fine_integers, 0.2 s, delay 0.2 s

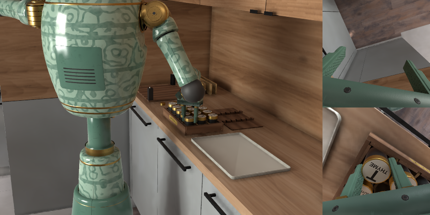R 248 -351 65, 0 -2 -100, 25 97 -2, 47. L 425 369 364, 0 0 -100, 0 100 0, 110. Base. Camera -1504 -577 674, 93 19 -30, 21 -98 1
24834,-35088,6499,-3987,-31136,260,4670,42526,36925,36370,-15,31413,-4,11000,0,0,0

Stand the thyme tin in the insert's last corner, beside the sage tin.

24873,-35084,6550,-3996,-31149,266,6170,42538,36936,36362,-16,31412,-4,11000,1,0,1
